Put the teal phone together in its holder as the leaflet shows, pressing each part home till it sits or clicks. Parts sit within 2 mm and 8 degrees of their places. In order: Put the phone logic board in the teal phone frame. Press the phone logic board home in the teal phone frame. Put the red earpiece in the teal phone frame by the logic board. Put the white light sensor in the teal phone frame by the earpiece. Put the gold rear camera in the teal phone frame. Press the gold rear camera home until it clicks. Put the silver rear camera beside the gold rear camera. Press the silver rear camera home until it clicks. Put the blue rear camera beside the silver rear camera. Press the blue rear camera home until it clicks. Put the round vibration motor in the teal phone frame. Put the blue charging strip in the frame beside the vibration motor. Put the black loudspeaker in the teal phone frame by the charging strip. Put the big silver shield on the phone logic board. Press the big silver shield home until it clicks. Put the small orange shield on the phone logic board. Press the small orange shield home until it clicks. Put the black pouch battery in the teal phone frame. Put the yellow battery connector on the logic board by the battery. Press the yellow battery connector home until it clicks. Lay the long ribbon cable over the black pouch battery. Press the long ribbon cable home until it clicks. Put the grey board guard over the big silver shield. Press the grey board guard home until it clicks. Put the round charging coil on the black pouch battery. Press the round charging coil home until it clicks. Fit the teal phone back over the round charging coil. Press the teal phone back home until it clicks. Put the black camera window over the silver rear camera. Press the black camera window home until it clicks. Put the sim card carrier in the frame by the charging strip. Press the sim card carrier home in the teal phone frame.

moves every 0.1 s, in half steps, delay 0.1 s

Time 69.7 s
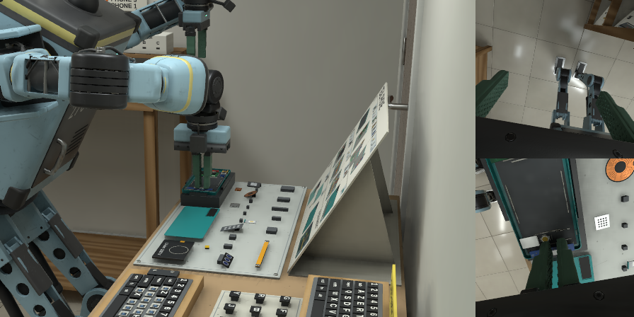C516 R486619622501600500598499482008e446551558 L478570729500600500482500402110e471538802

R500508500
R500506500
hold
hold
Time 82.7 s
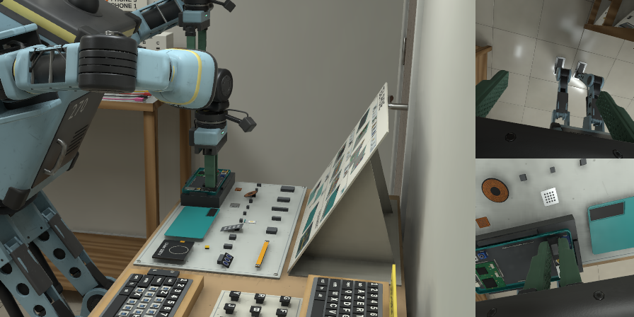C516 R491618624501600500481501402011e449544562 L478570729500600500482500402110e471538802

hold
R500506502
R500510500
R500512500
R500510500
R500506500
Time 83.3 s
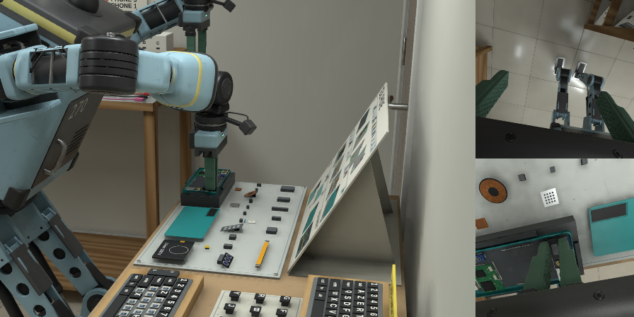C516 R491620624501600500481501402011e449545562 L478570729500600500482500402110e471538802

R500504500
hold
hold
hold
R500502500
R500502498
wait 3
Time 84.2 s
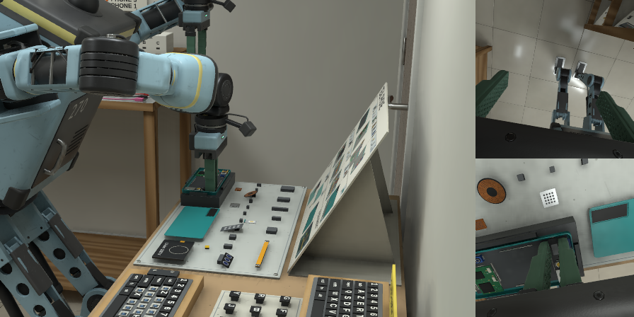C516 R491621624501600501481501402011e449545562 L478570729500600500482500402110e471538802

hold
R500502502
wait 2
R500500500
R500500500500500500504
hold
R500498500e500494500
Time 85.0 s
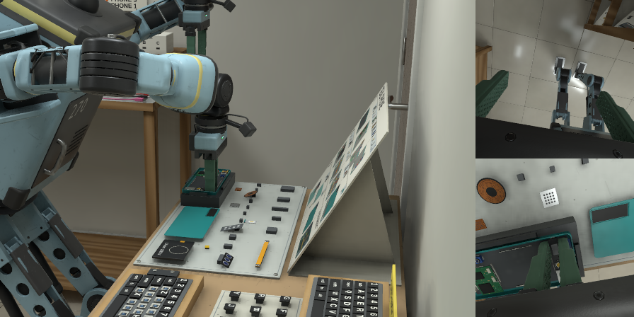C516 R491621624501600500481501402013e449546563 L478570729500600500482500402110e471538802

R500494500e498492502
R500490500e500490504
R500494502e500494502
R500498504
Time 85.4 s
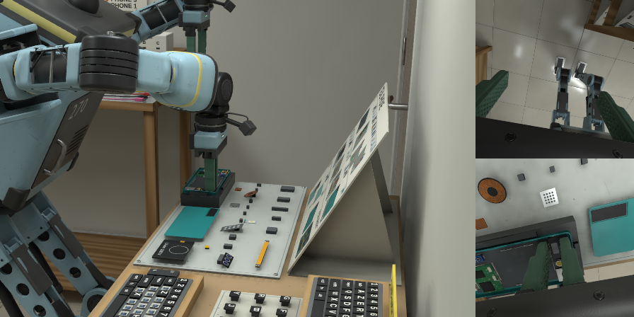C516 R491620624501600500481501402015e449544563 L478570729500600500482500402110e471538802

hold
R500500502
R500500500500500500485
R500500500
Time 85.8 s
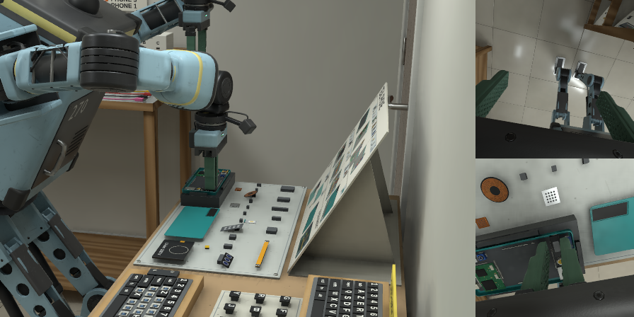C516 R491620624501600500481501402015e449544563 L478570729500600500482500402110e471538802

hold
hold
hold
R500504500
R500506500
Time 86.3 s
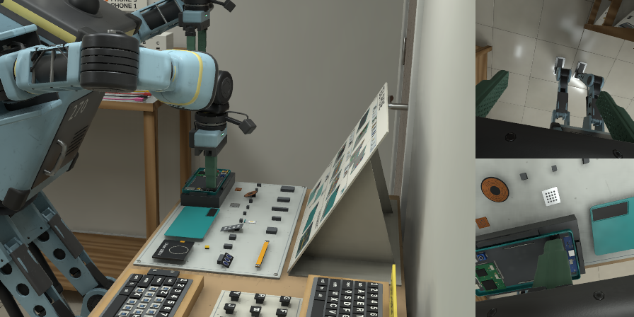C516 R491619624501600500481501402000e449544563 L478570729500600500482500402110e471538802

R500506500
hold
hold
R504494498
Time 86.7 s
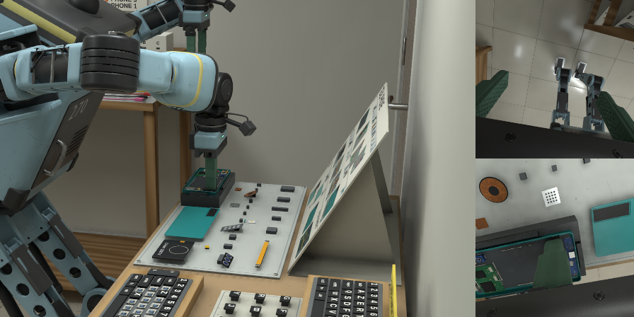C516 R491620624501600500481501402000e450544563 L478570729500600500482500402110e471538802

R512486495
R532486490500498500500
R547492483500494500528
R551506481
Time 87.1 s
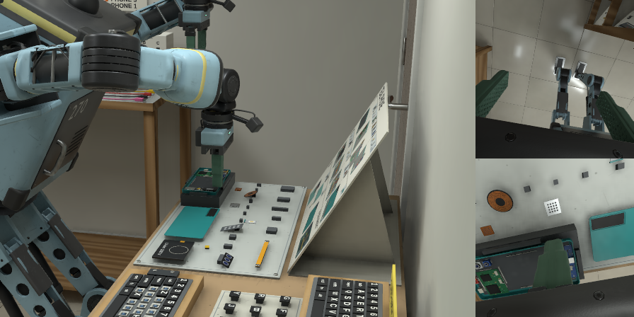C516 R496618623501600500483501402000e450544564 L478570729500600500482500402110e471538802

R545516485500496500500
R528518490
R510516495
R502510500
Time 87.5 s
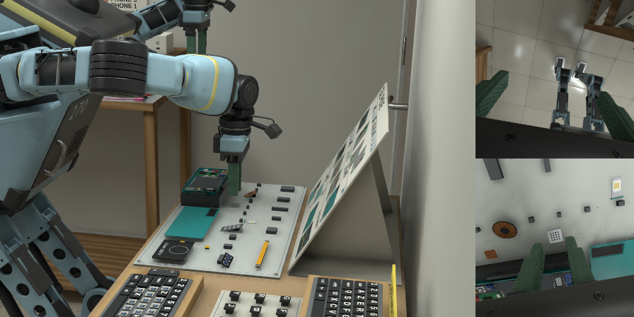C516 R504621620500600500485501401028e453547566 L478570729500600500482500402110e471538802

hold
R500500500
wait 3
R500510500
R500518500
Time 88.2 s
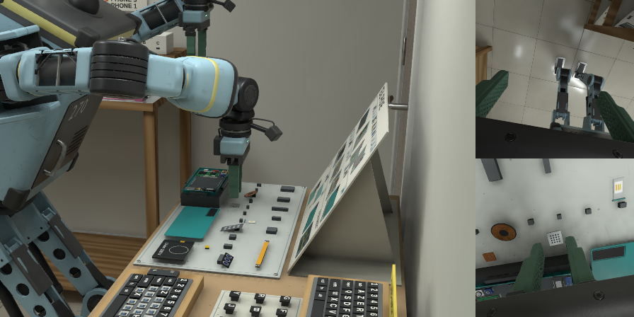C516 R504622620501600500485501401028e453547566 L478570729500600500482500402110e471538802

R500522500
R500522500
R500518500
R500512500
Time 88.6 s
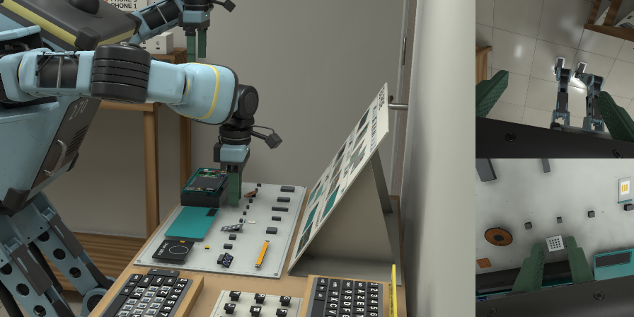C516 R504626620501600500485500401028e454550566 L478570729500600500482500402110e471538802

R500508500
hold
hold
R500500500500500500487
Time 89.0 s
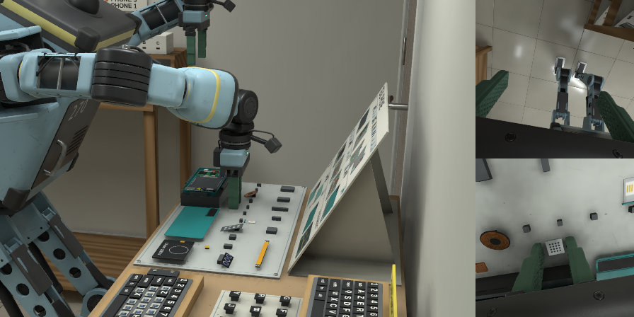C516 R504628620501600500485501401028e454551566 L478570729500600500482500402110e471538802

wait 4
R500502500500500500495
hold
hold
R502490500
R500476502e500482504
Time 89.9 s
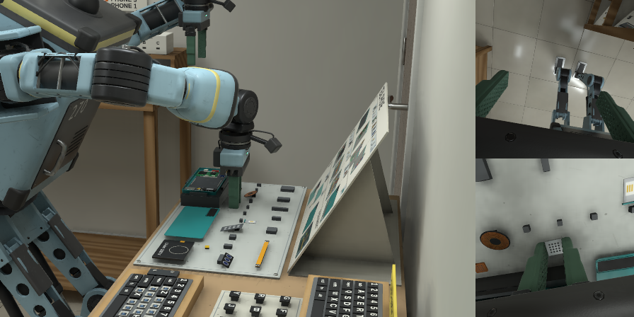C516 R504628620501600500485500401019e454551566 L478570729500600500482500402110e471538802

R493458512
R484450531
R467464562500502500500
R453482587500504500500
